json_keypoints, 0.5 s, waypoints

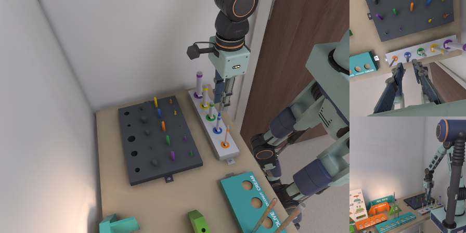R 394 9 141, 1 0 -100, 18 -98 1, 28. Base. Camera 538 466 608, -1 -67 -75, -99 9 -6
{"arm": {"points": [392.6, 9.9, 261.1, 389.4, 33.0, 140.9, 398.2, -14.2, 141.2]}, "base": [0.0, 0.0, 0.000]}

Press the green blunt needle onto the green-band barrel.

{"arm": {"points": [451.7, 56.4, 241.8, 447.7, 79.7, 121.8, 456.5, 32.5, 121.9]}}
